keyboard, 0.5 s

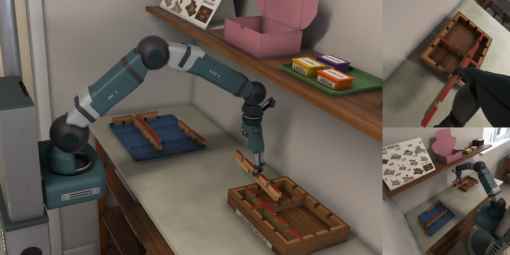R 236 767 1454, -17 80 58, 27 60 -75, 96, tips 15 -36 106, 23 130 107, 2 130 108. Base. Camera 908, 2 42 91, 100 -5 0

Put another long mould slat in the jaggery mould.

> d97 f8 s80 index -2 0 0 middle 2 0 0
